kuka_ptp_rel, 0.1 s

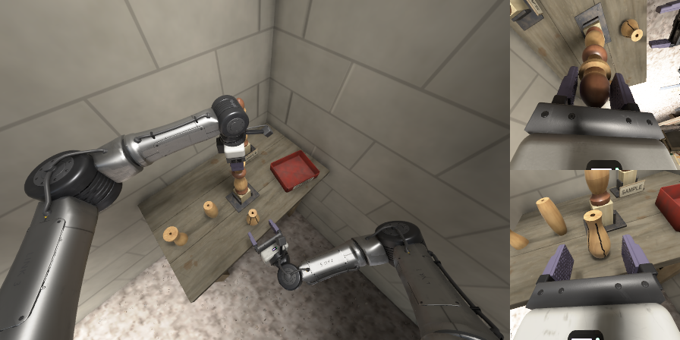R joints 48 33 -115 119 -51 -75 -75, 373 -39 809, 88 44 -17, 45 -89 0, 80. L joints 87 18 -85 87 87 -94 162, 552 31 1021, -1 0 -100, -100 -6 1, 51. Torso joints 333. Base. Head -4 58. Camera 229 -5 1468, 53 -4 -85, -7 -100 0

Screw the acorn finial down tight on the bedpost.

L: PTP_REL {A1 0.03, A2 0.00, A3 0.01, A4 0.01, A5 -0.05, A6 0.01, A7 0.21}
L: GRIP(11.4)
